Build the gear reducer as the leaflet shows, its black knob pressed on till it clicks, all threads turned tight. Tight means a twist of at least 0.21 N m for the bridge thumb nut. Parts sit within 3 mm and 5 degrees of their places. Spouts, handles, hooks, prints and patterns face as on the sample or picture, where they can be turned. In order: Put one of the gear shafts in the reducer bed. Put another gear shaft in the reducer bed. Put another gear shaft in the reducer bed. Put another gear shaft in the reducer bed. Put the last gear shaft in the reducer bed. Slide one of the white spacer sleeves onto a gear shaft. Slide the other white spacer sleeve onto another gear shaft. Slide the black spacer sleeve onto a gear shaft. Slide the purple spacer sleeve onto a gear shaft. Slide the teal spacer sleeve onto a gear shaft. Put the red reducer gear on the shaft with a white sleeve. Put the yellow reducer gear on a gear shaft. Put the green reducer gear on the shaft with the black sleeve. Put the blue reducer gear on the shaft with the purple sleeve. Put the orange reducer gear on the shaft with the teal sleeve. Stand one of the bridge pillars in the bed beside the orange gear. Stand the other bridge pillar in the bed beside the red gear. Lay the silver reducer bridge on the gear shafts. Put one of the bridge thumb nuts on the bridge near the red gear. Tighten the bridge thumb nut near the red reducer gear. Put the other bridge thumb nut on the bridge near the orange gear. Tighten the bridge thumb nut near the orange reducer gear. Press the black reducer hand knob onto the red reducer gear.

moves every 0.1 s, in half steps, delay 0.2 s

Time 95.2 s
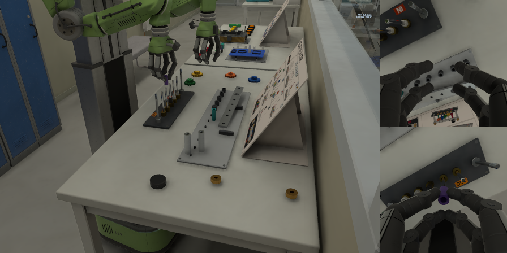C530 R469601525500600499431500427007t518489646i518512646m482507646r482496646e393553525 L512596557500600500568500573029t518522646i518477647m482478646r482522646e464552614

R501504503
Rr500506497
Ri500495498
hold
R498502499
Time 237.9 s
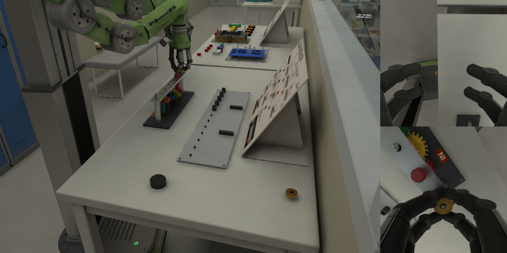C530 R485609565500600500447500585000t519495647i518506646m482504645r482492644e436562507 L481597647500600500595500469059t518538638i518463638m482462638r482538638e433550588

R496498494500602500500
R496498494500602500500
R496498494500602500500
R496498494500602500500r500508497
R496498494500592500500
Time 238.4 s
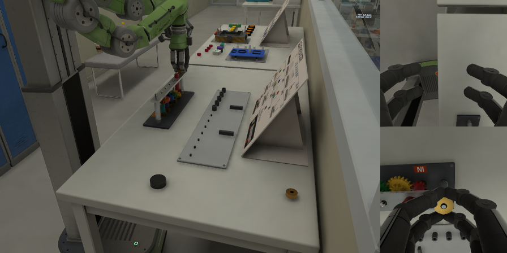C530 R485609565500600500549500587000t519496647i518507646m482505645r482492644e436565507 L481597647500600500595500469059t518538638i518463638m482462638r482538638e433550588

R496498494500572500500
R496498494500546500500t499509496i500486494m500489495r500507497
Rt499501498i500495497m500498498r500501500
R496496494500490500500t499492499i500505499m500507500r500494501
R496494494500464500500t499489500i500508500m500510501r500492502
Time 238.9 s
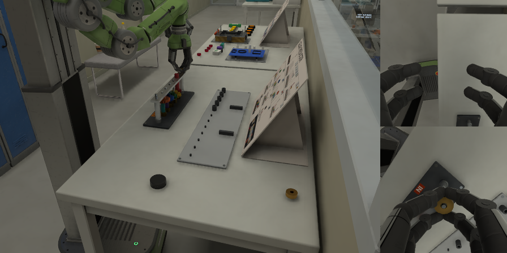C530 R485609565500600500592500539000t519496647i518507647m482505646r482492644e436566507 L481597647500600500595500469059t518538638i518463638m482462638r482538638e433550588

R497492497500438500500t499489500i500508500m500511501
R499494497500414500500i500506500m500509501
R499498497500402500500t500498500m500504501
R500500500500398500500i500501500m500500501
R498500499500398500500i500499500m500499500
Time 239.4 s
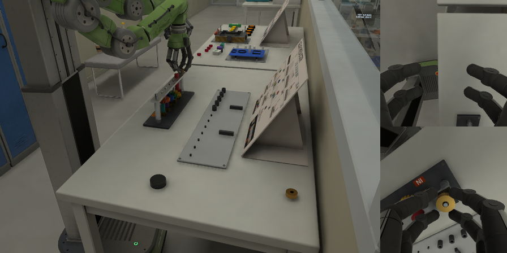C530 R485608564500600500559500580017t518484646i518517646m482517646r482485646e436565507 L481596646500600500595500469059t518538638i518463638m482462638r482538638e433550588

R498498499500400500500t500501500i500498500
R496498498500400500500m500499499
R496500498501398498500
R496498498501398498500
R499498497500400500500
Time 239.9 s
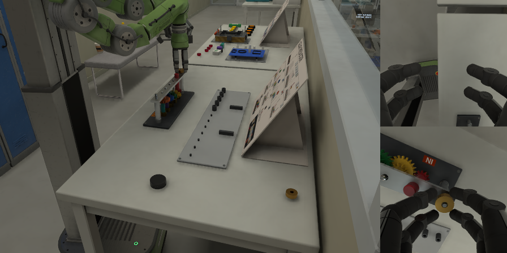C530 R485608565500600500468500595015t518485646i518516646m482516646r482485646e436563507 L481597647500600500595500469059t518538638i518463638m482462638r482538638e433550588

R499498497500400500500
R498498499500398500500
R496500498498398499500
R496498498501400498500
R498498499501400498500
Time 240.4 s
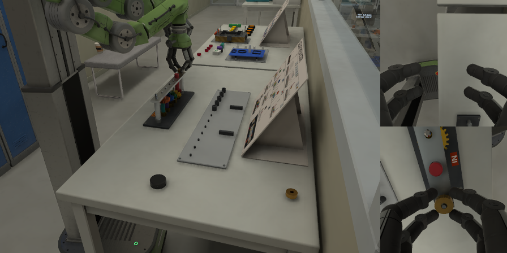C530 R485608565500600500407500537015t518485646i518516646m482516646r482485646e436560506 L481597647500600500595500469059t518538638i518463638m482462638r482538638e433550588

R499500497500398500500
R499498497500398500500
R496498498500400500500
R496500498500400500500
R498502499500398500500
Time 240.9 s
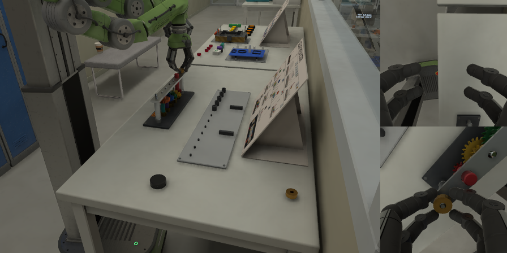C530 R485608565500600500422500437015t518485646i518515646m482516646r482485646e435557506 L481597647500600500595500469059t518538638i518463638m482462638r482538638e433550588

R499502497500398500500
R497502497501400498500
R496502498501410498500t500504500i500496500m500496500r500504500
R496500498500428500500
R499498497500454500500t500504500i500496500m500496500r500505500
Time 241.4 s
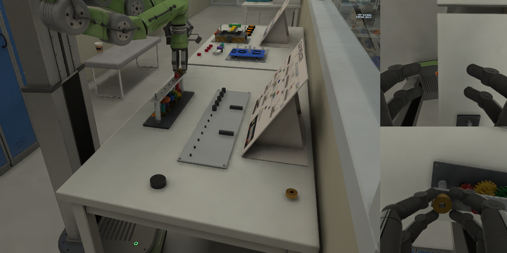C530 R485609564500600500497500400015t518485646i518515646m482516646r482485646e435554506 L481597647500600500595500469059t518538638i518463638m482462638r482538638e433550588

R499498497500480500500t500498500i500495500m500496500r500505500
Rt500498500m500496500r500505500
Ri500495500m500496500r500499500
Ri500495500m500496500r500499500
R496500498500512500500i500500499m500496500
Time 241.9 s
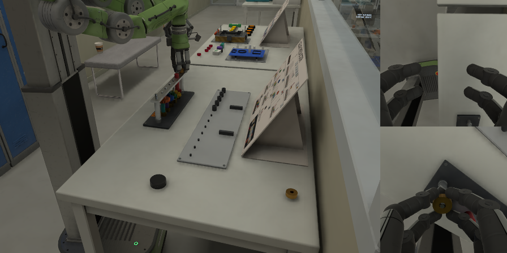C530 R485609565500600500534500406007t518486646i518510647m482510646r482490647e435553506 L481597647500600500595500469059t518538638i518463638m482462638r482538638e433550588

R496500498500536500500t500502499i500497498m500498499r500504498
R496498498500562500500t500506498i500492496m500494497r500510496
R498498499500584500500t500508497i500489495m500492495r500512495
R498498499501596498500t500507497i500489495m500491495r500511495
R498496499501600498500t500507497i500490495m500490495r500511495
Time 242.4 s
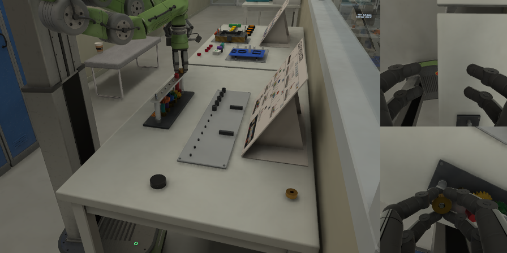C530 R485609564500600499500499400002t519488646i518505645m482505646r482492646e435555506 L481597647500600500595500469059t518538638i518463638m482462638r482538638e433550588

R498496499500602500500t500507497i500489495m500488494r500513494
R498496499500602500500
R501496498501602498500
R501496498501602498500
R502496496500602500500
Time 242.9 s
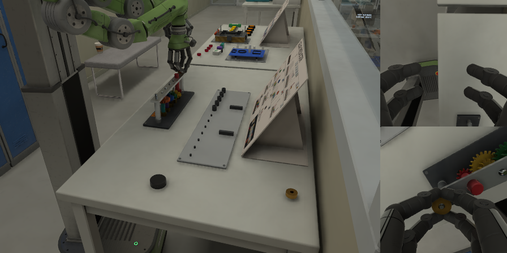C530 R484609565500600500425500434000t519490645i518503645m482505645r482494645e435558506 L481597647500600500595500469059t518538638i518463638m482462638r482538638e433550588

R500496496500602500500
R500496496500602500500
R501496494500602500500i500489495
R501496494500602500500
R499496493500602500500
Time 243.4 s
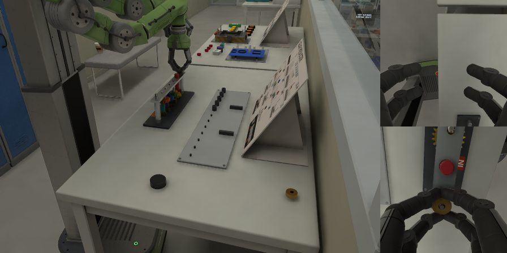C530 R484609565500600500406500534000t519491645i518503645m482505645r482494645e436562507 L481597647500600500595500469059t518538638i518463638m482462638r482538638e433550588

R499496493501602498500m500487494
R499498493500602500500
R497496492500602500500
R497496492498602499500t499506498
R496498494500602500500i500488494
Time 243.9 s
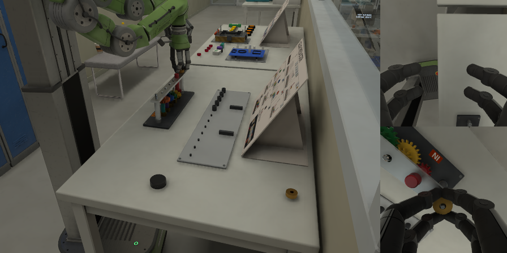C530 R485609565500600501465499594000t519491645i518503645m482506645r482495645e436564507 L481597647500600500595500469059t518538638i518463638m482462638r482538638e433550588

R496496494500602500500
R496496494500602500500t500507497i500487494m500488495r500509496
R496498494500602500500
R496496494500592500500
R496496494500572500500m500487494r500510495
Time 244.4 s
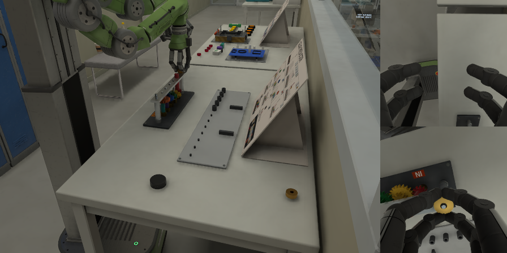C530 R485609565500600500557500582000t518492645i518504645m482504645r482498644e437566507 L481597647500600500595500469059t518538638i518463638m482462638r482538638e433550588

R495498496500546500500t500505498i500488494m500490495r500508496
Rt500500499i500497498m500498498r500500499
R495496496500488500500t500495501i500508500m500508501r500490501
R495494496500462500500t499493502i500511501m500512502r500487502
R495492496500438500500t499493502i500511501m500512502r500487502
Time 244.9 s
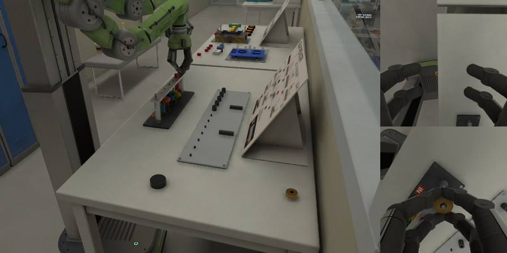C530 R485609565500600500592500539000t519492645i518504646m482504645r482498645e437567507 L481597647500600500595500469059t518538638i518463638m482462638r482538638e433550588

R499494497500416500500i500509501m500511501r500491502
R499500497498402499500t500499500i500504500m500505500r500497500
R498500499500400500500i500500499m500501500
R498500499500400500500i500498500m500498500r500501500
R499498497500398500500
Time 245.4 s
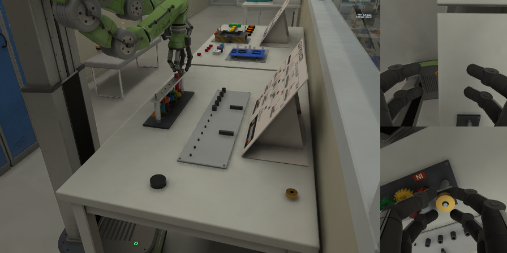C530 R485608564500600500551500586018t518484647i518518647m482518647r482483647e437566507 L481597646500600500595500469059t518538638i518463638m482462638r482538638e433550588

R496498498500398500500
R496498498500398500500
R496498498500400500500
R499498497500400500500
R499500497501398498500
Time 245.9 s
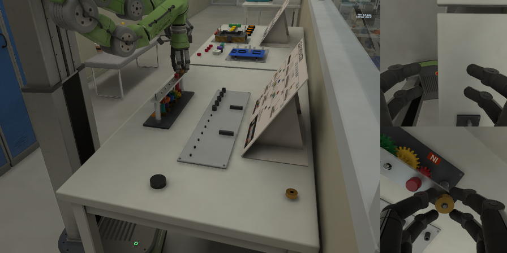C530 R485608565500600500459500591016t518484647i518516647m482516647r482484647e436564507 L481597647500600500595500469059t518538638i518463638m482462638r482538638e433550588

R498500499501398498500
R496500498500400500500
R496498498500400500500
R499498497500400500500
R498498499500398500500
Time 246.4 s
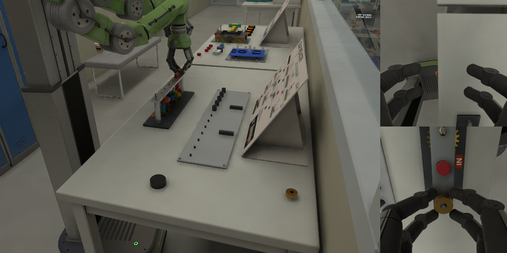C530 R485608565500600500402500519015t518484647i518516647m482516647r482484647e436561507 L481597647500600500595500469059t518538638i518463638m482462638r482538638e433550588

R498498499501398498500
R497498497501400498500
R497500497500400500500
R498500499500398500500
R498502499500398500500
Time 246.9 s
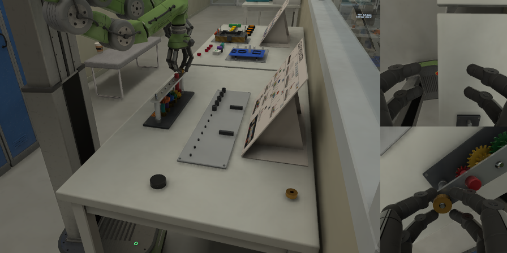C530 R485608564500600500435500424015t518484647i518516647m482516647r482484647e435558506 L481597647500600500595500469059t518538638i518463638m482462638r482538638e433550588

R496502498500400500500
R496502498501410498500t500505500i500494500m500495500r500505500
R499500497501428498500
R497500497500454500500t500505500i500494500m500495500r500506500
R496498498500480500500t500499500i500494500m500495500r500506500
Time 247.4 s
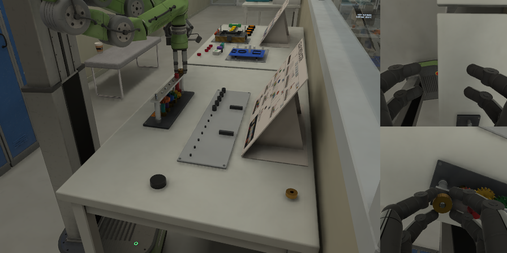C530 R485609565500600500514500401013t518485647i518515647m482515647r482485647e435555506 L481597647500600500595500469059t518538638i518463638m482462638r482538638e433550588

Ri500494500m500495500r500506500
Ri500499500m500495500r500506500
Rt500503499i500496498m500498499r500504498
R496500498500512500500t500507497i500490495m500493496r500508495
R498500499500536500500t500511496i500485493m500488494r500513493
